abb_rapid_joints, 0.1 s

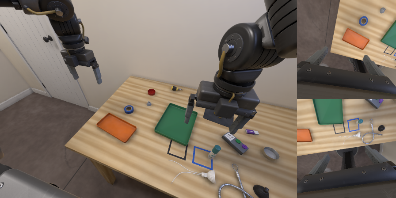R joints 154 7 -126 122 -34 41 -154, 380 -77 1102, 0 0 -100, 0 -100 0, 110. L joints 146 43 -139 102 -78 36 135, 482 411 1097, 0 0 -100, 0 -100 0, 110. Torso joints 677. Base. Camera 130 25 1380, 71 22 -67, 30 -95 0
T_ROB_R: MoveAbsJ [153.5,7.0,-126.2,122.4,-34.2,41.0,-154.3], vmax, fine, tool0;
T_ROB_R: g_MoveTo 110.0;
T_ROB_L: MoveAbsJ [146.0,43.2,-138.7,101.8,-78.0,35.6,135.4], vmax, fine, tool0;
T_ROB_L: g_MoveTo 110.0;
Set_torso [676.9];
Set_base [0.0,0.0,0.0];

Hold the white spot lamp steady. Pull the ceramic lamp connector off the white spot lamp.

T_ROB_R: MoveAbsJ [153.1,7.5,-125.7,122.6,-34.8,40.8,-151.7], vmax, fine, tool0;
T_ROB_L: MoveAbsJ [146.0,43.2,-138.7,102.1,-77.5,35.7,133.2], vmax, fine, tool0;
